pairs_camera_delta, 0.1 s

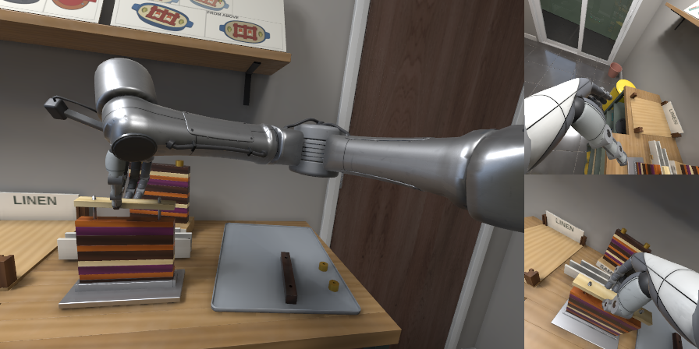R -281 47 494, -26 94 21, -19 -27 94, 19, tips 16 32 134, 25 67 136, 7 68 135, -11 68 131. L -370 -52 155, -18 39 90, 89 -33 31, 104, tips 9 10 133, 25 -112 135, 7 -113 135, -11 -113 131. Base. Camera 386, 9 -97 -21

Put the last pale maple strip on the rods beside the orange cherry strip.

R: position x=+1 y=+4 z=+1 rotation rx=-0.1 ry=-0.1 rz=+0.1 grip=-15 thumb thumb_x=+0 thumb_y=+19 thumb_z=-6 index index_x=-2 index_y=-12 index_z=-4 middle middle_x=+0 middle_y=-3 middle_z=-1 ring ring_x=+0 ring_y=-4 ring_z=-1 | L: position x=+0 y=+0 z=+0 rotation rx=+0.0 ry=+0.0 rz=+0.1 | base forward=+0 left=+0 turn_left=+0.0
